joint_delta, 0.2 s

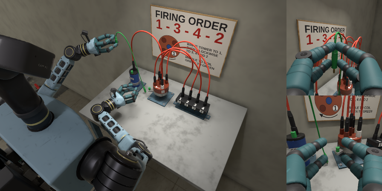R joints 29 -9 -77 79 116 91 -4, 503 75 125, 97 -24 1, -24 -97 0, 24, tips 18 -20 131, 19 20 131, -19 20 131, -19 -20 131. L joints 15 38 4 115 108 -39 44, 548 195 362, 63 -75 21, -77 -64 2, 0, tips 19 9 130, 19 -4 130, -19 -11 131, -19 12 131. Torso joints 728. Base. Camera -8 -402 799, 54 44 -72, 57 -82 -7

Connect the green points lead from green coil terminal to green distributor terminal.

R500500500501500500500499t500500500i500501500m500501500r500499500 L565535476500476514580500t500498499i500503499m500506498r500494498 B500500500
